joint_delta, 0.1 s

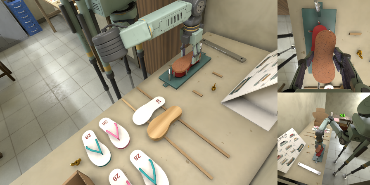R joints 49 109 -75 133 -67 88 -4, 535 121 92, 1 -1 -100, 100 0 1, 60. Torso joints 617. Base. Camera 917 -437 632, -57 33 -76, 66 74 -17

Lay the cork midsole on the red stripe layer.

R477503493518500483538494 B500500500
